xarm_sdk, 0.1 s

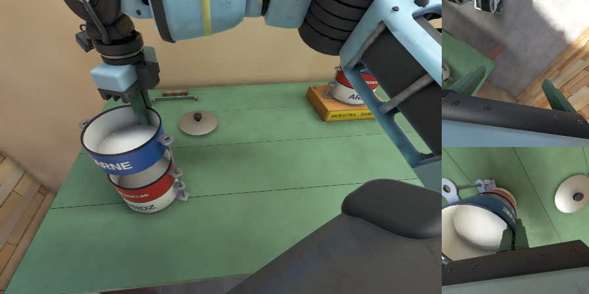R 562 -58 187, 0 0 -100, 72 -70 0, 3. L 327 376 288, 0 0 -100, 0 100 0, 110. Base. Head -29 47. Camera 211 -39 438, 59 -33 -74, -49 -87 0
right.set_servo_cartesian([562.4, -57.8, 186.6, 179.9, -0.2, 45.9])
right.set_gripper_position(27)
left.set_servo_cartesian([327.0, 376.5, 287.8, -180.0, 0.0, -180.0])
left.set_gripper_position(850)
base.move(0.0, 0.0, 0.0)
head.move(-29.2, 47.4)

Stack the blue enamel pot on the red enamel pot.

right.set_servo_cartesian([562.5, -57.9, 180.6, 180.2, -0.3, 45.9])
right.set_gripper_position(0)
left.set_servo_cartesian([326.9, 376.5, 287.9, -180.0, 0.0, -180.0])
head.move(-29.1, 47.4)
